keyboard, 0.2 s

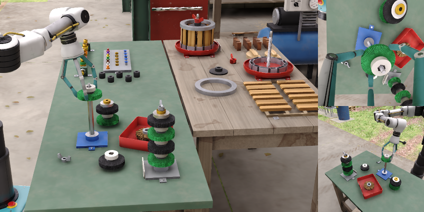R -288 745 1801, 20 98 -4, 96 -21 -19, 81, tips 0 -27 202, 49 29 201, -51 28 201. Base. Camera 947, 0 41 91, 100 0 0

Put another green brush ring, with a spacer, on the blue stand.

> f29 s1 x15
